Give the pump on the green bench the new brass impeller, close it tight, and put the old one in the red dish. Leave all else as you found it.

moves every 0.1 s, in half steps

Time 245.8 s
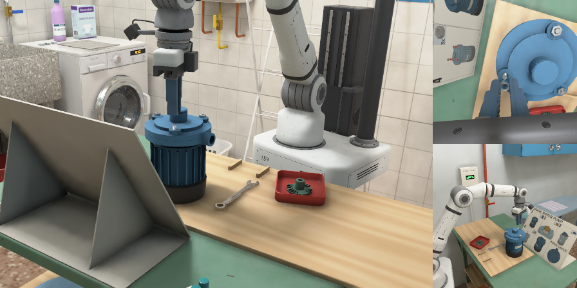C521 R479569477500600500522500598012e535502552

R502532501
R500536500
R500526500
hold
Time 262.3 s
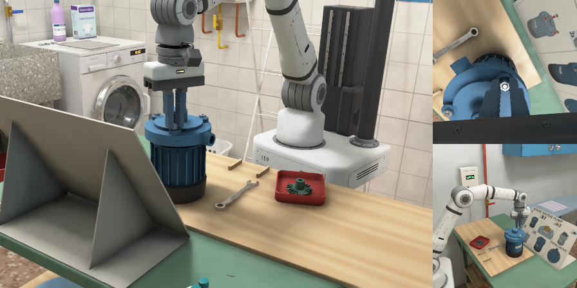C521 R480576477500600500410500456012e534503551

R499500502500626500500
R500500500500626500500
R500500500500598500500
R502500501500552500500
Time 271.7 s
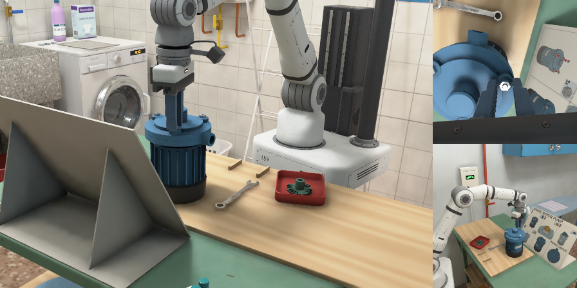C521 R480576477500600500483500401021e534503551

R500500500500374500500
R502500501500374500500
R502500501500374500500
R500500500500376500500
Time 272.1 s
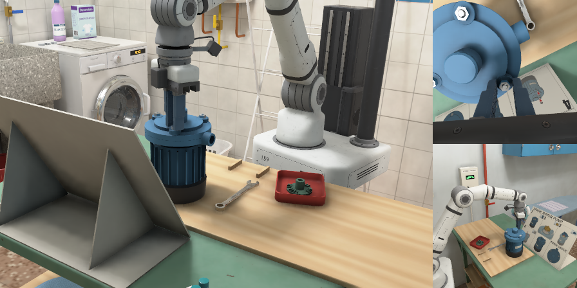C521 R480576477500600500565500424021e534503551

R500500500500376500500
R500498500500376500500
R500498500500374500500
R500498500500374500500
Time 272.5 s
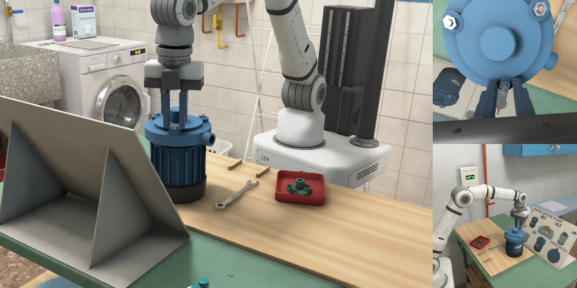C521 R480576477500600500600500501021e534503551

R500500500500374500500
R500500500500376500500
R500500500500376500500
R500500500500374500500
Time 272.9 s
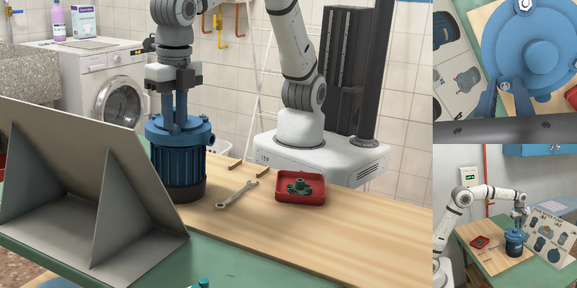C521 R480576477500600500564500577021e534503551

R502500501500374500500
R502500501500376500500
R500500500500402500500
R500500500500446500500
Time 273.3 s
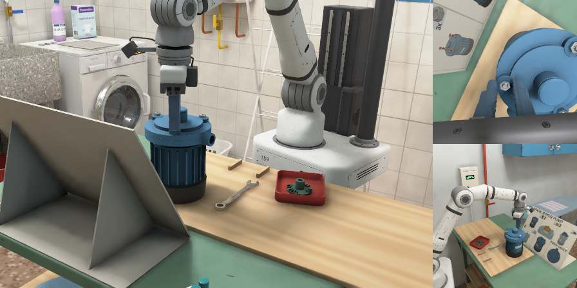C521 R480576477500600500499500600021e534503551

hold
hold
hold
R499498502500502500479
hold
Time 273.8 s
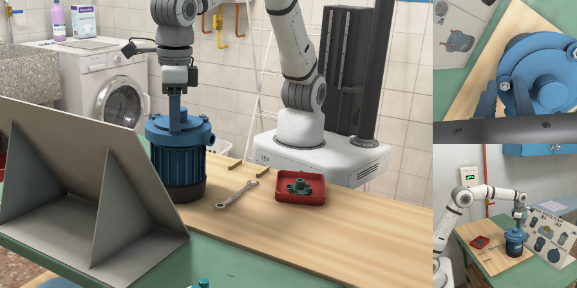C521 R480576477500600500491500600021e534503551

hold
hold
R500500500
hold
R500500500500506500500
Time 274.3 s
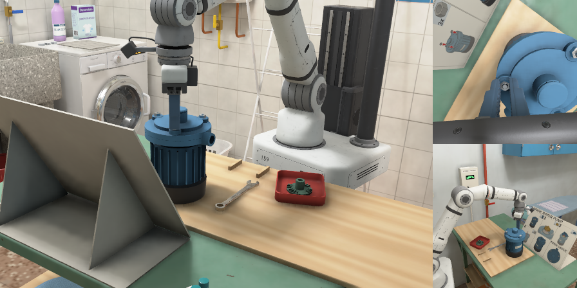C521 R480576477500600500492500600012e534503551

R500500500500546500500
R500500500500590500500
R500500500500614500500
R500500500500618500500
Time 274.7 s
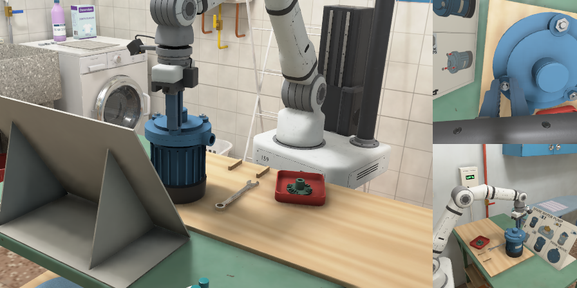C521 R480576477500600500541500591012e534503551

R500500500500618500500
R500500500500620500500
R500500500500620500500
R500500500500620500500
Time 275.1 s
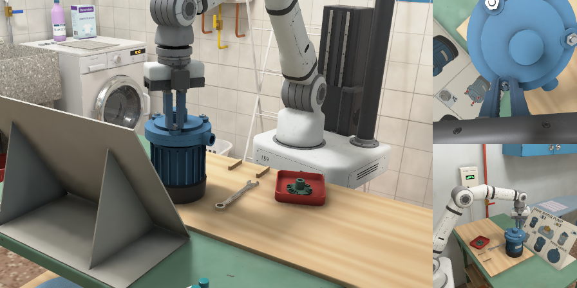C521 R480576477500600500595500531012e534503551

R500500500500618500500
R500500500500618500500
R500500500500620500500
R500500500500620500500
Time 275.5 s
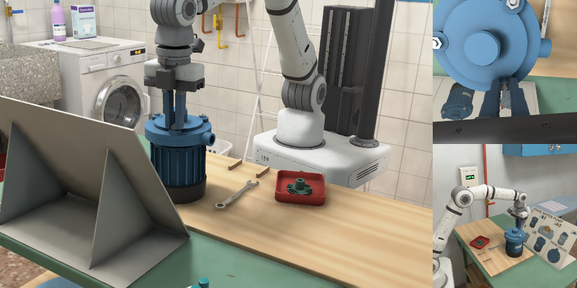C521 R480576477500600500587500451012e534503551

R500500500500620500500
R500500500500620500500
R500500500500620500500
R500500500500618500500
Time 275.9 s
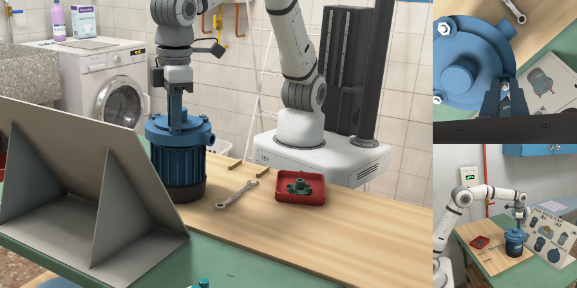C521 R480576477500600500522500402012e534503551

R500500500500618500500
R500500500500620500500
R500500500500620500500
R500500500500620500500
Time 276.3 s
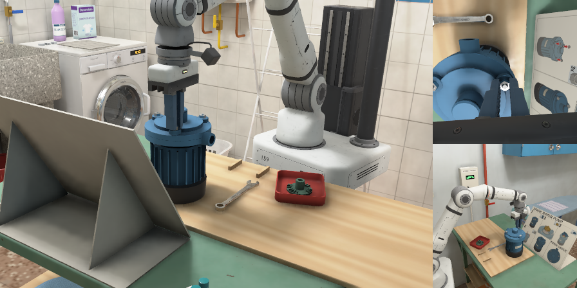C521 R480576477500600500442500418012e534503551

R500500500500618500500
R500500500500618500500
R500500500500620500500
R500500500500612500500
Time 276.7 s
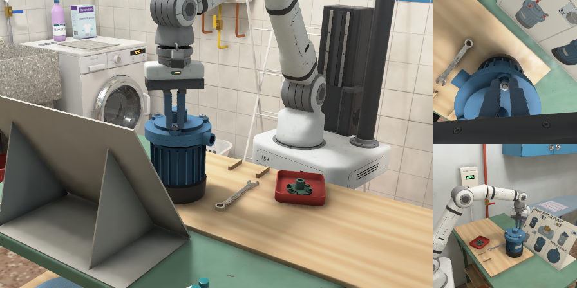C521 R480576477500600500401500487012e534503551

R500500500500574500500
R500500500500532500500
hold
hold
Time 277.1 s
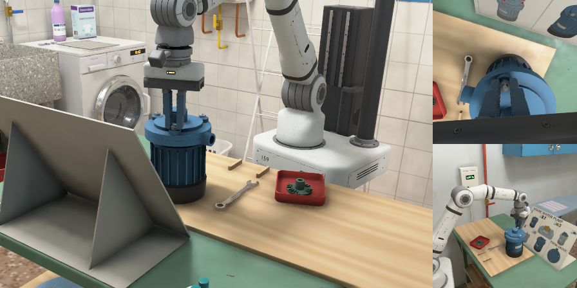C521 R480576477500600500402500519013e534503551

R500500500501502498510
R500500500501502498508
R500500500500502500500
hold
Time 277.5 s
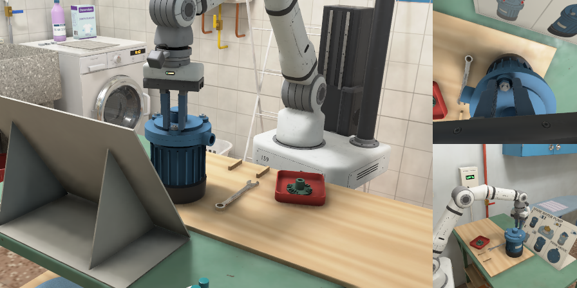C521 R479577477500600500402500520021e534503551

R502496501
R502478501500498500500
R505460503500494500500
R526450508500476500500
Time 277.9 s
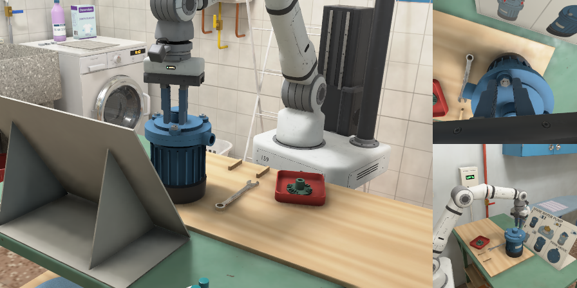C521 R480573477500600500402500518021e535502552

R555456515500456500500
R584472522500444500500
R601488528500440500500
R607506530500438500500
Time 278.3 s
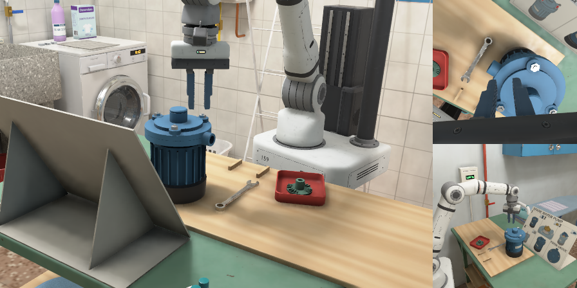C521 R495567482500600500401500483021e544496559

R603522529501436498500
R586550526501438498500
R563578517501442498500
R535596509500448500500
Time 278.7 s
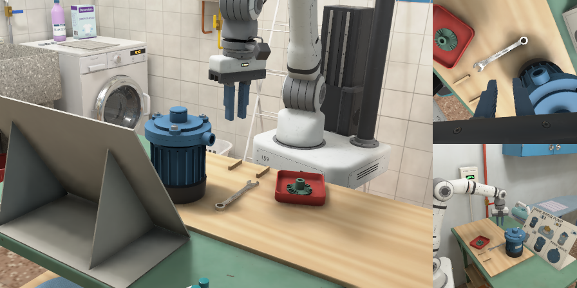C521 R512576487499600500418500443021e552491566

R512600503500452500500
R502584501499452497500
R500560500499456497500
R500530500500472500500
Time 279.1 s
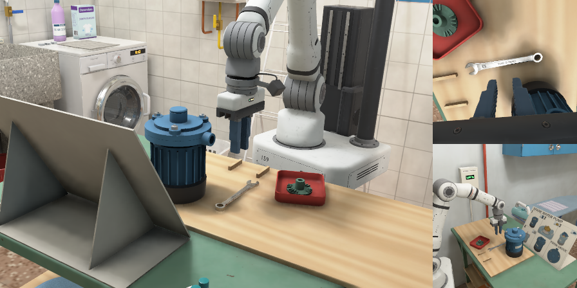C521 R514593487500600500441501419021e550493562

R500510500
hold
hold
R501524503500500500479
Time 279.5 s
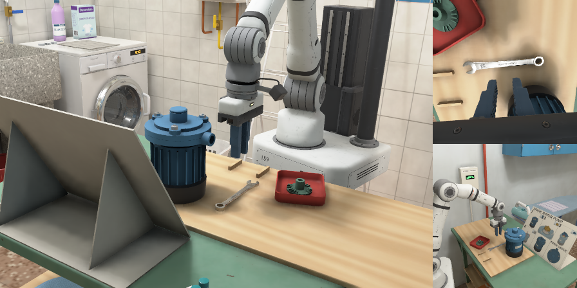C521 R514595487500600500445500417021e550493561

R501550503
R501578503
R501588503
R501582503
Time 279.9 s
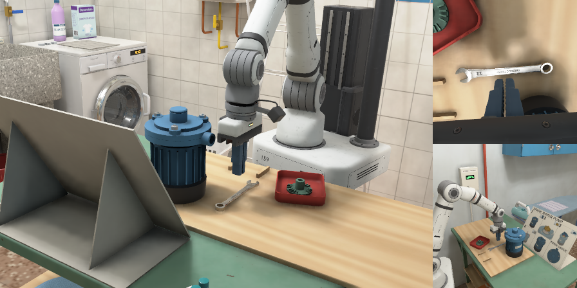C521 R514608488500600501445500417000e548496556

R501564503
R499542502
R501526503
R500512500
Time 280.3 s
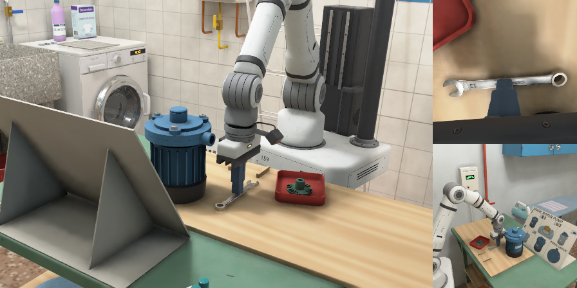C521 R514618488500600501445500417000e545499551

hold
hold
R512502500
R523504501
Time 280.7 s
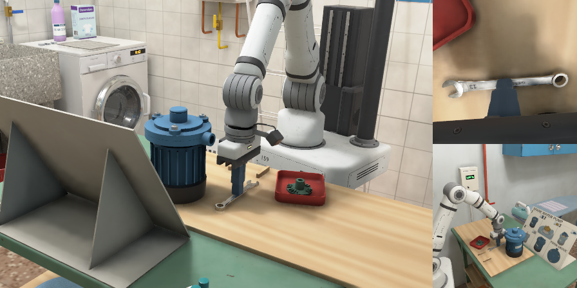C521 R514618488500600500445500417000e545499551

R532504502
R534504503
R532504502
R531504504
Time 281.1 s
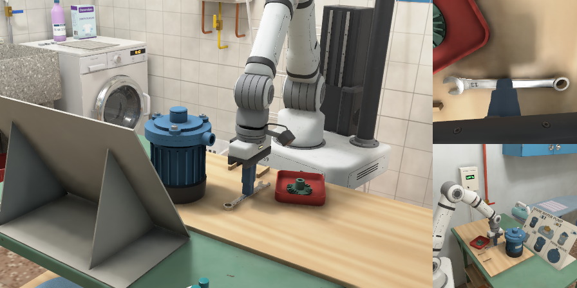C521 R521619488499600500445500417000e548498552

R519504503
hold
hold
hold
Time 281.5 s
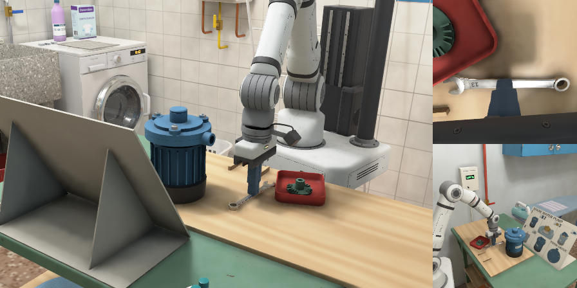C521 R523619489499600500445500417000e550498552

R502486501501500498540
R502472501501496498540
R502462501498478499540
R503466502498460499539
